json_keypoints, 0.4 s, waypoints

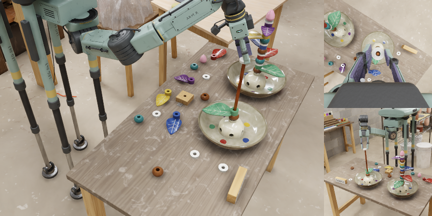R 865 116 371, 31 18 -93, 50 -87 0, 34. Base. Camera 1155 -851 998, -40 63 -67, 84 55 0
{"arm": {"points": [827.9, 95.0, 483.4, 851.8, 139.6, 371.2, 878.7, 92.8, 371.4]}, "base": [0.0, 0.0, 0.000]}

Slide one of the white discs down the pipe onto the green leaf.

{"arm": {"points": [813.0, 86.0, 327.1, 850.6, 136.7, 222.0, 875.7, 93.4, 222.0]}, "base": [-0.1, 0.0, 0.000]}
